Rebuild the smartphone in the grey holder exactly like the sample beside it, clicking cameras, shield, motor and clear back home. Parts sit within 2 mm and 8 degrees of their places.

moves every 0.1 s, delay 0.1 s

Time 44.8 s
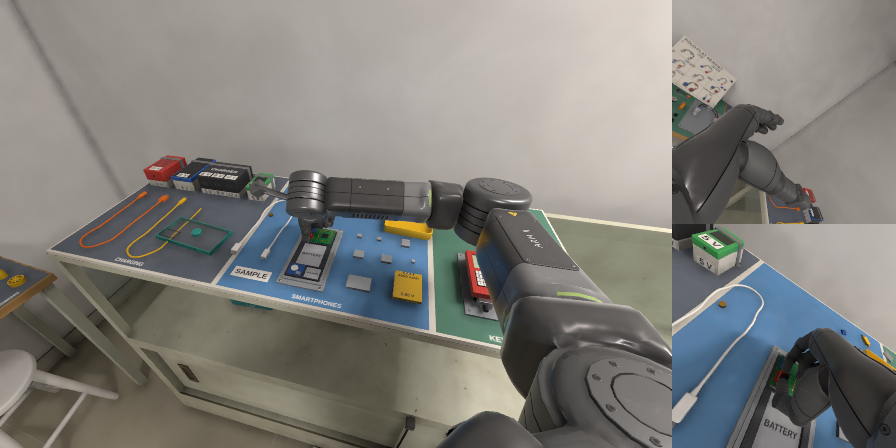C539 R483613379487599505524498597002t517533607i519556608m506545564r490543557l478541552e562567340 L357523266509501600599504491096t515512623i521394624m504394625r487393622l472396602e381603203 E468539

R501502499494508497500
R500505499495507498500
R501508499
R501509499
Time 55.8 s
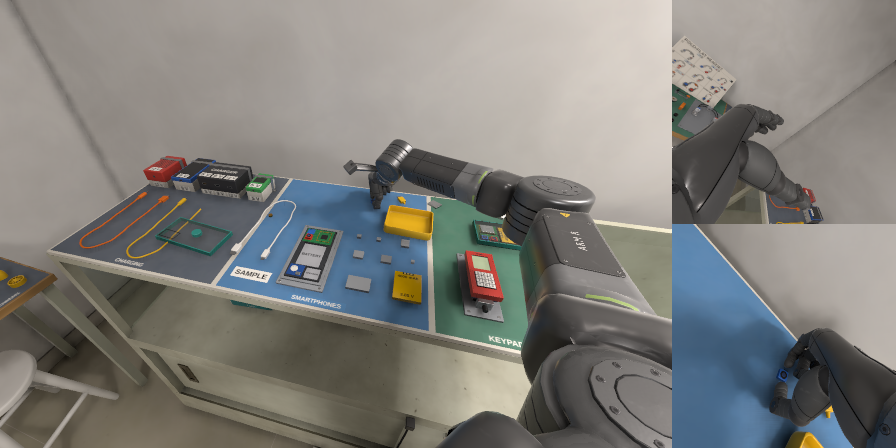C539 R528618422500600503496497600008t517530607i518564608m506544574r490541566l479539559e579563335 L357524266509501600599505491096t515512623i521394624m504394625r487393622l472396602e381603203 E468539

hold
Ri500495500
Rt500501500i500495500
Rt500501500
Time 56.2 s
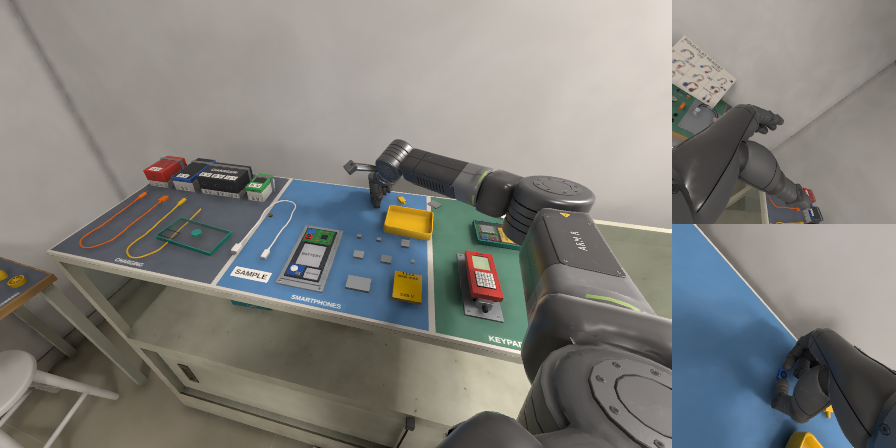C539 R528618422500600503496497600003t517533607i518559608m506544574r490541566l479539559e579563335 L357524266509501600599505491096t515512623i521394624m504394625r487393622l472396602e381603203 E468539

Rt500499499i500499499
Rt501502498i501498498m500500498r500500498l500500498
Rm500500497r500500497
Rt501504498i501496498m500500497l500500497
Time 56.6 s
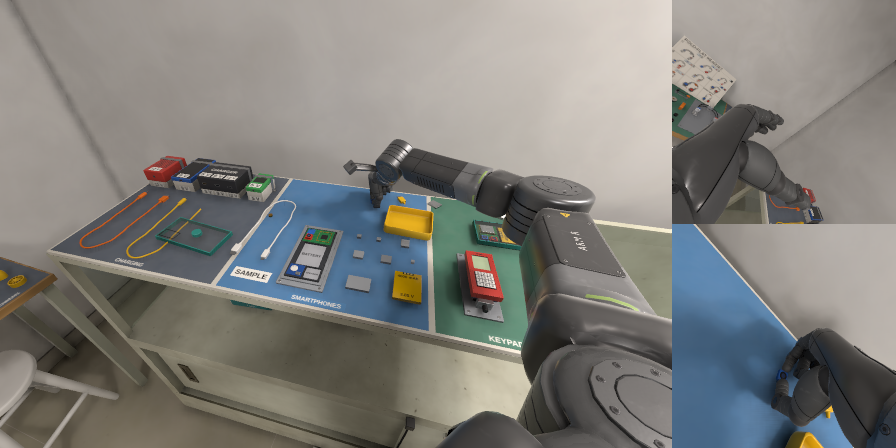C539 R528618422500600503496497600003t518533606i519558608m506544573r490541564l479539558e579563335 L357524266509501600599504491096t515512623i521394624m504394625r487393622l472396602e381603203 E468539

Rm500500497r500500497
Rt500503499m500500497r500500497l501500498
Rm500500497l501501498
R500497499500499500500m500500497r500500497l500501498
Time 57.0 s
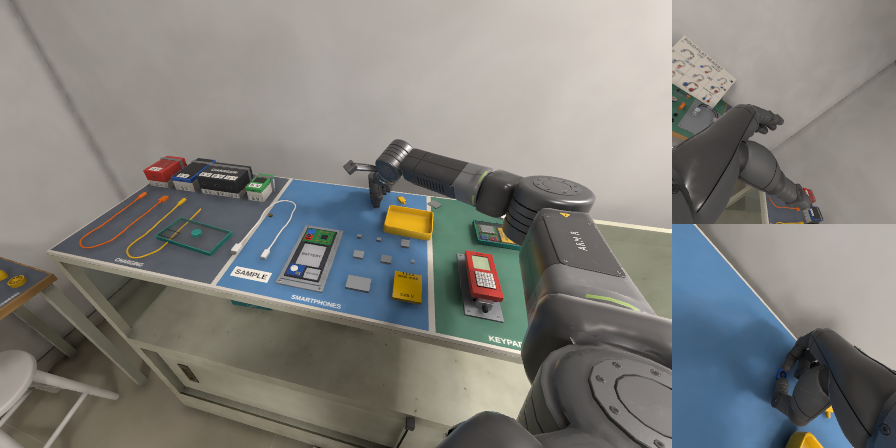C539 R528618422500600503495497600002t518533606i519558608m507544569r491540561l479540555e579563335 L357524266509501600599504491096t515512623i521394624m504394625r487393622l472396602e381603203 E468539

R498491498
R495485495502497500500m500500497r499501498l500500498
R487485487506491501500
R479489478510484501500
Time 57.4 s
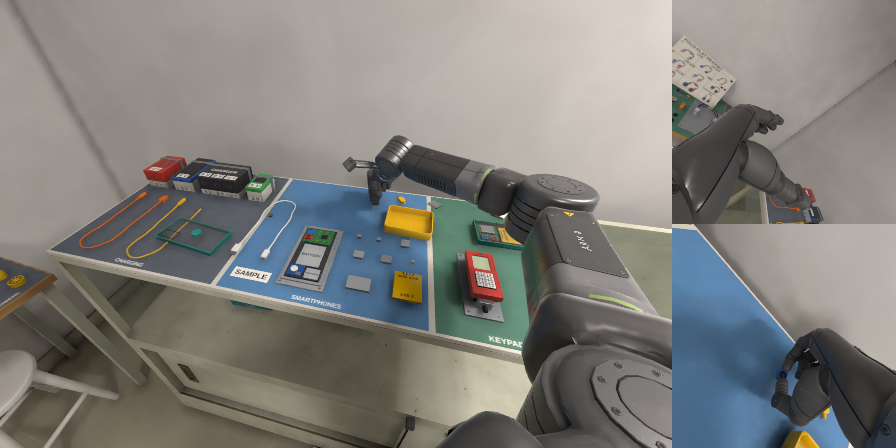C539 R524614419499600508487492599002t518533606i519558608m507544566r490541558l479540553e581562333 L357524266509501600599504491096t515512623i521394624m504394625r487393622l472396602e381603203 E468539

R473492472513479500500m500501499r500501499l500501499
R471493471516477500500
R471495471516476499500
R471496472514476498500e511498493
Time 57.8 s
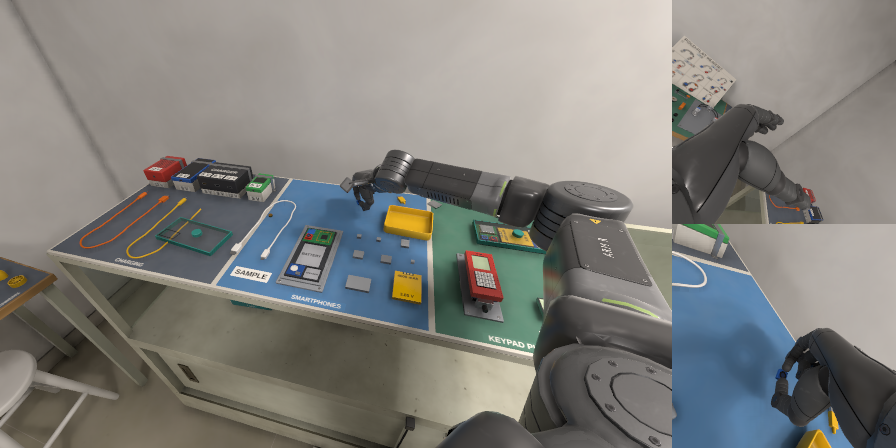C538 R514611410495596526460474588003t518533606i519558608m507545565r490542558l478541552e589563329 L357524266509501600599505491096t515512623i521394624m504394625r487393622l472396602e381603203 E468539

R471496473510476497500
R471495475505477496500
R471496476499477495500
R470495476494476493500
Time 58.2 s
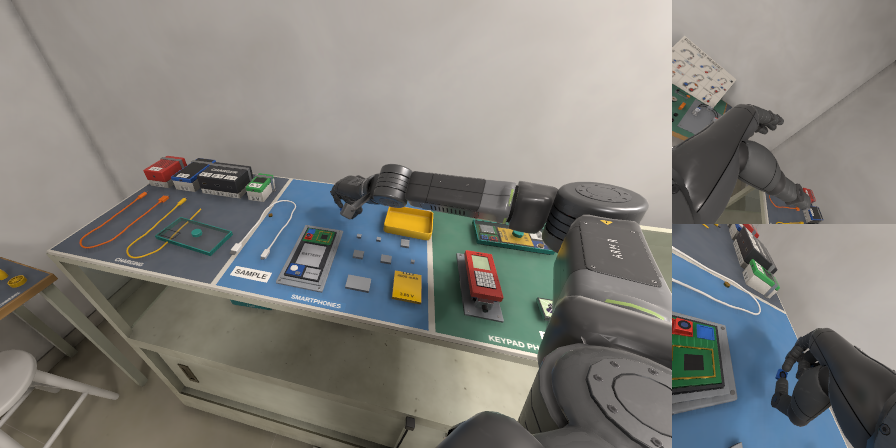C538 R500610398491595530429472564003t518533606i519558608m507545565r490542558l478541552e590561329 L357523266509501600599504491096t515512623i521394624m504394625r487393622l472396602e381603203 E468539

R471495477490476492500
R471496477487476492500
R471497477486476492500
R473499479486477493500
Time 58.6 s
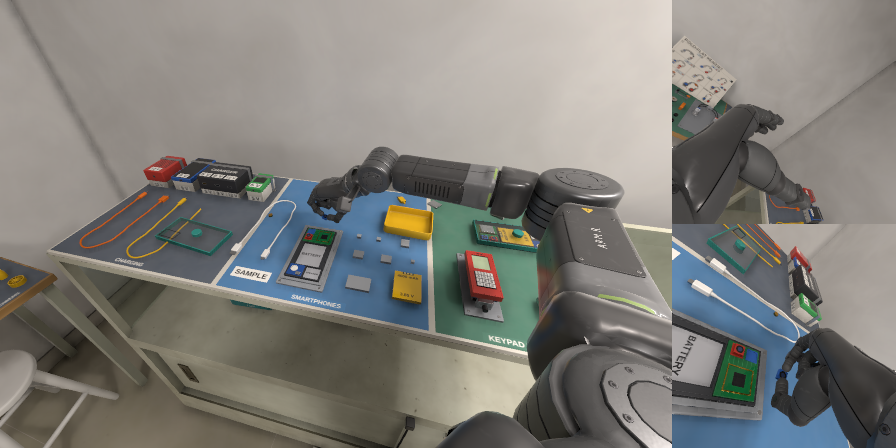C539 R490609390494599513411489543003t518533606i519558608m507545565r490542558l478541552e581559334 L357524266509501600599504491096t515512623i521394624m504394625r487393622l472396602e381603203 E468539

R480502484489482496500
R488505490493488498500
R495506495496494499500
R499504498
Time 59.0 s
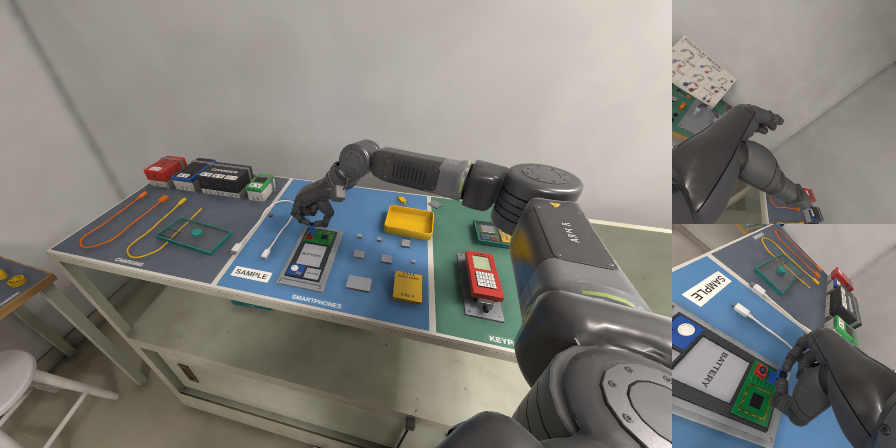C539 R484611385497600501404497526003t518533606i519558608m507545565r490542558l478541552e574560337 L357524266509501600599504491096t515512623i521394624m504394625r487393622l472396602e381603203 E468539

R501503499
R501502499
hold
hold
